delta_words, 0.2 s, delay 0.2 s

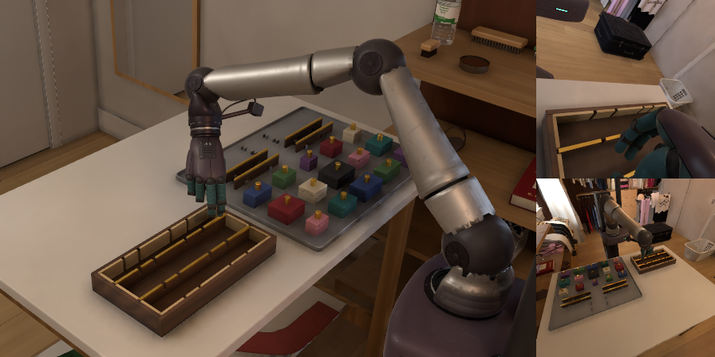R -58 779 1138, 3 100 0, 12 -1 -99, 21, tips 15 29 124, 24 65 125, 6 64 125, -10 41 64, -22 39 57. Base. Camera 880, 3 53 85, 100 -6 0

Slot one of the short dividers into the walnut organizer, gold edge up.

R right 15 away 75 cw 36 open 1i500499500m500500500r500500502l500500503 B500500500
